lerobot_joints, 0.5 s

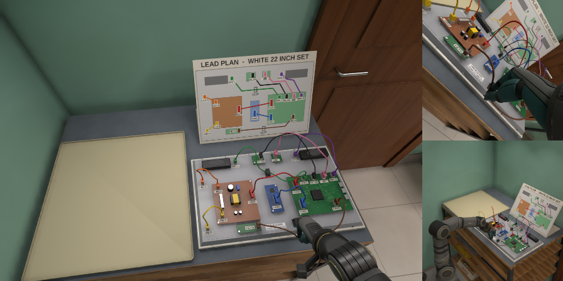R joints 17 -6 28 121 -11 31 18, 455 70 913, -4 -5 -100, 100 1 -4, 0, tips 13 35 105, 14 45 106, 5 38 53. Torso joints 425. Base. Camera 305 331 1601, 58 -7 -81, -12 -99 0
{"j1.pos": 16.7, "j2.pos": -6.0, "j3.pos": 27.8, "j4.pos": 120.9, "j5.pos": -11.3, "j6.pos": 31.4, "j7.pos": 18.0, "grip.pos": 0, "thumb_x.pos": 12.6, "thumb_y.pos": 35.2, "thumb_z.pos": 105.5, "index_x.pos": 13.7, "index_y.pos": 44.5, "index_z.pos": 105.9, "middle_x.pos": 5.1, "middle_y.pos": 37.8, "middle_z.pos": 53.2, "t1.pos": 424.6, "forward.pos": 0.0, "left.pos": 0.0, "turn_left.pos": 0.0}

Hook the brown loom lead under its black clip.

{"j1.pos": 14.6, "j2.pos": -0.2, "j3.pos": 16.5, "j4.pos": 121.7, "j5.pos": 28.3, "j6.pos": 23.6, "j7.pos": -18.6, "grip.pos": 0, "thumb_x.pos": 13.9, "thumb_y.pos": 49.8, "thumb_z.pos": 99.9, "index_x.pos": 17.0, "index_y.pos": 28.2, "index_z.pos": 99.1, "middle_x.pos": 5.1, "middle_y.pos": 37.8, "middle_z.pos": 53.1, "t1.pos": 424.6, "forward.pos": 0.0, "left.pos": -0.1, "turn_left.pos": 0.0}
